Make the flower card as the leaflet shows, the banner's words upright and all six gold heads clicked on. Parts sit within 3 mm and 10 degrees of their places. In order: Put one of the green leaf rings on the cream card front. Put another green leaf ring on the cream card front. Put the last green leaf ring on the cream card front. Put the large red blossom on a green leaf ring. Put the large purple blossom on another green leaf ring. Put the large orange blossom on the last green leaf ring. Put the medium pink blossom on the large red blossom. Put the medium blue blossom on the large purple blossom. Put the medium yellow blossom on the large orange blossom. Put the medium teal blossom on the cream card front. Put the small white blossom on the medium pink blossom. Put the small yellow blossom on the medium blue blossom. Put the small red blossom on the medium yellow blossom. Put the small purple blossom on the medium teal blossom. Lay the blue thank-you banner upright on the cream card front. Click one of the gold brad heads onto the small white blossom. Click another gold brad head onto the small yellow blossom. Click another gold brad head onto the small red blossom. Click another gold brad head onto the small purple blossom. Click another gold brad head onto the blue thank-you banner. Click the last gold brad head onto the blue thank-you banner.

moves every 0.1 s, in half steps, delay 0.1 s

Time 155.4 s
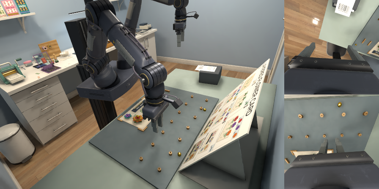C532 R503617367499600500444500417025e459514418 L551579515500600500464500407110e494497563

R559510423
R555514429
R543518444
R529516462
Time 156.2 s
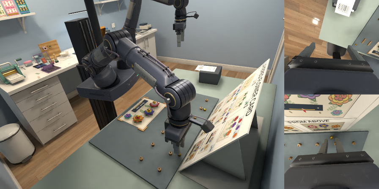C532 R518623347500600500444500417025e472539406 L551579515500600500464500407110e494497563

hold
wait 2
R500510502
R500520502
R500528502
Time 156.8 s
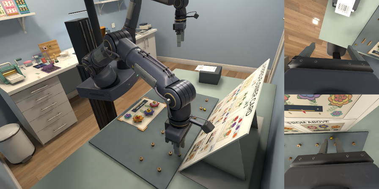C532 R518624347500600500444500417025e472540406 L551579515500600500464500407110e494497563

R498524502
R498518502
R498508502
R500502502
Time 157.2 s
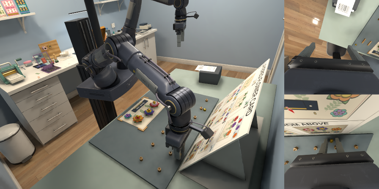C532 R518629347500600500444500417025e473543405 L551579515500600500464500407110e494497563

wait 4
R498498502500500500483
hold
hold
hold
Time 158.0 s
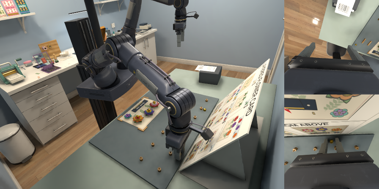C532 R518630347500600500444500417025e473543405 L551579515500600500464500407110e494497563

hold
hold
R500494502
R500476502500500500496
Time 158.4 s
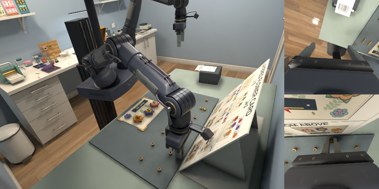C532 R518630347500600500444500417012e473543405 L551579515500600500464500407110e494497563

R495456506
R478450524
R458460546500502500500
R442466567500504500500
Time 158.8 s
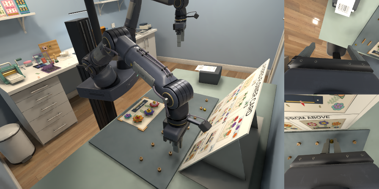C532 R515623350500600500444500417012e471537407 L551579514500600500464500407110e494497563

R433472576500504500500
R426478582500504500500
R426486584
R424490584502504502500
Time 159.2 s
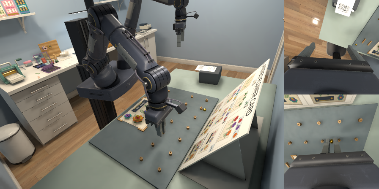C532 R502618366501600499442500419012e461518415 L551579515500600500464500407110e494497563

R426492584502504502500
R424496586500504500500
R424498584500504500500
R424502584
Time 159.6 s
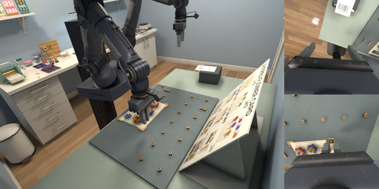C532 R487617383500600499440500420012e449505424 L551579515500600500464500407110e494497563

R424506584502504502500
R424510584
R431514578500504500500
R447516559
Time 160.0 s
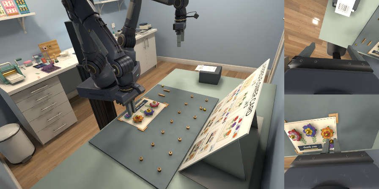C532 R472618400500600500438500422012e436498431 L551579515500600500464500407110e494497563

R464518541500504500500
R482520519
R493522507
R498514502
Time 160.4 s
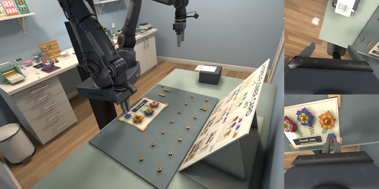C532 R465623407500600500436500423012e433497433 L551579515500600500464500407110e494497563

hold
hold
hold
hold
R500502500
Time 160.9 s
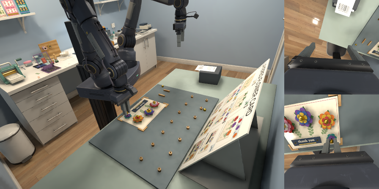C532 R465624407500600500436500423012e434498432 L551579515500600500464500407110e494497563

R500506500
R500508500
R500510502
R500510502
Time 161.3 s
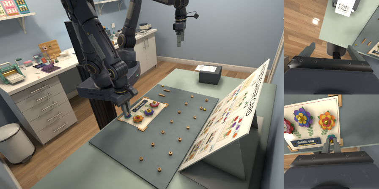C532 R466625407500600500436500423012e436498431 L551579515500600500464500407110e494497563

R498512502
R498512502
R498512502
hold
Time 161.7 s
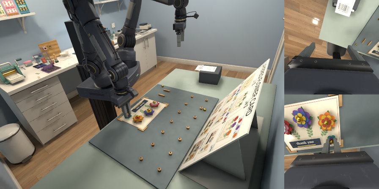C532 R466627407500600499436500423012e438499430 L551579515500600500464500407110e494497563

hold
R498504502
R498500502
R498498502
hold
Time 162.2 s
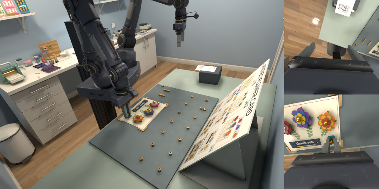C532 R466627407500600500436500423012e438499430 L551579515500600500464500407110e494497563

hold
R498498502500500500513
hold
hold
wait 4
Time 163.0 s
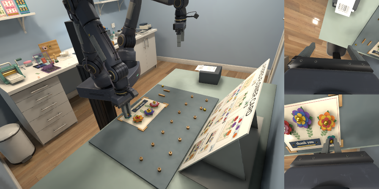C532 R466627407500600500436500423020e438499430 L551579515500600500464500407110e494497563

hold
R500496502
R498486502
R503474508
R519468530
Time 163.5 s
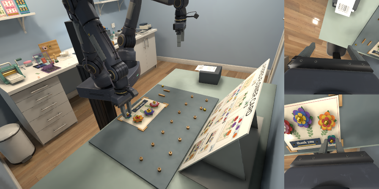C532 R466626407500600500436500423025e436498431 L551579515500600500464500407110e494497563

R539468556
R553474577e509490531
R562478588
R564486590
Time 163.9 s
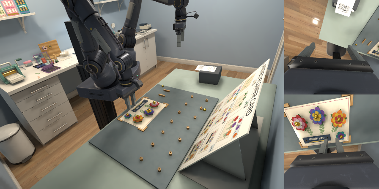C532 R473620417500600499436500423025e434496436 L551579515500600500464500407110e494497563

R564490592
R564492592
R564494592
R562498592
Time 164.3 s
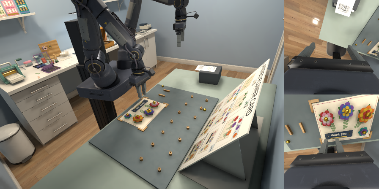C532 R487617435500600499436499423025e442495443 L551579515500600500464500407110e494497563

R564502592
R564506592
R564508592
R564512590
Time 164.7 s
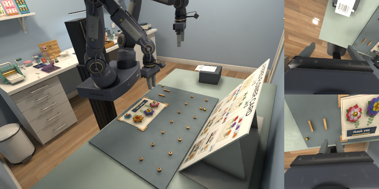C532 R500618454499600499436499423025e454496452 L551579515500600500464500407110e494497563

R557514581
R544516564
R529516541
R516514526
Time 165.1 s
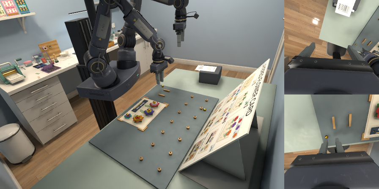C532 R513621471499600499436499423025e465501462 L552579515500600500464500407110e494497563

R507508513
R504504504
hold
hold
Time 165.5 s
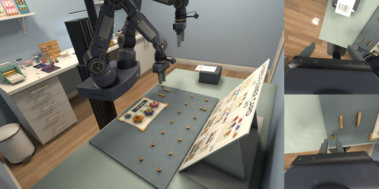C532 R515623474500600499436499423025e468502465 L551579515500600500464500407110e494497563

hold
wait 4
R496498498
hold
hold
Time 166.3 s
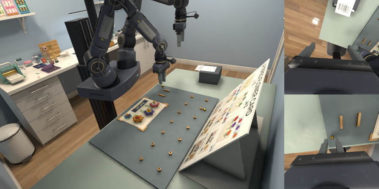C532 R515623474500600500436500423025e468502465 L551579515500600500464500407110e494497563

hold
R498512496
R497524492
R497528494502500500500
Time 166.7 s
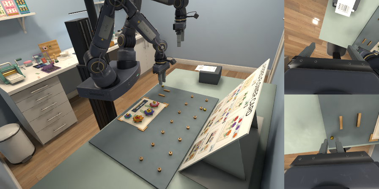C532 R515625473500600499436499423025e469503465 L551579515500600500464500407110e494497563

R498526498
R498518500
R498510500
hold
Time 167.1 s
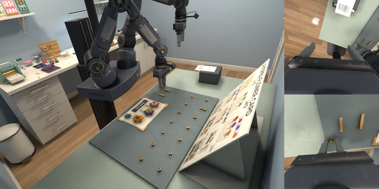C532 R515630473500600500436500423025e473505464 L551579515500600500464500407110e494497563

hold
hold
R498500500500500500483
hold
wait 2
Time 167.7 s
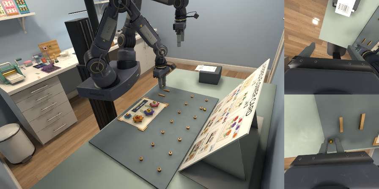C532 R515630473500600500436500423021e473506464 L551579515500600500464500407110e494497563

hold
hold
R498486500
R498466500500500500496
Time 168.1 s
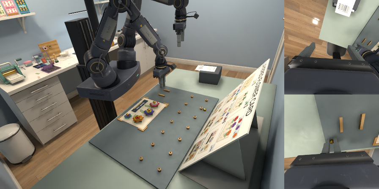C532 R515630473500600500436500423012e473506464 L551579515500600500464500407110e494497563

R489454489
R473454465
R455462440
R443468423
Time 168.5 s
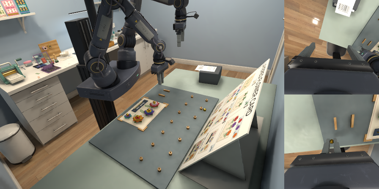C532 R512622468500600500436500423012e466501461 L551579515500600500464500407110e494497563

R435478416
R432484410
R432490412
R434494412
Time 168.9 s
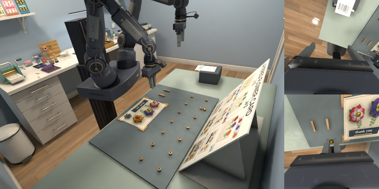C532 R499617451500600501436501423012e453496450 L551579515500600500464500407110e494497563

R434498412498502500500
R434502410
R432506412
R434512412
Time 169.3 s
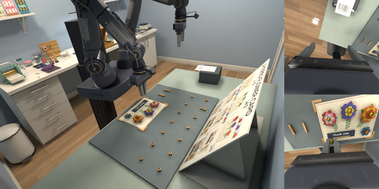C532 R485617432500600500435501424012e441495442 L551579515500600500464500407110e494497563

R444518427
R461520446
R477522470
R489528487
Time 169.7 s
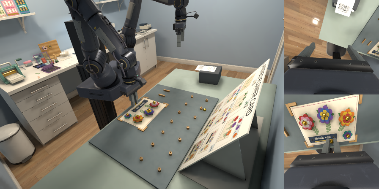C532 R475621419500600500435500424012e436496436 L551579515500600500464500407110e494497563

R496526498
hold
R500502502
hold
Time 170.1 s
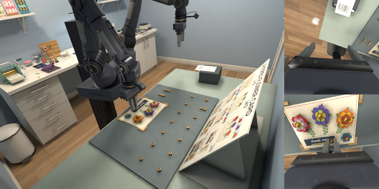C532 R474625418500600500435500424012e441498435 L551579515500600500464500407110e494497563

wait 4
R500498504
hold
hold
hold
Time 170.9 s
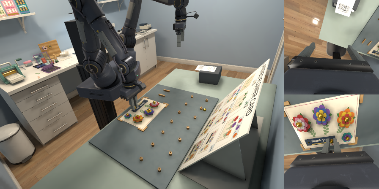C532 R474625418500600500435500424012e441498435 L551579515500600500464500407110e494497563

R498502502
R500506502
R500508502
R500510502
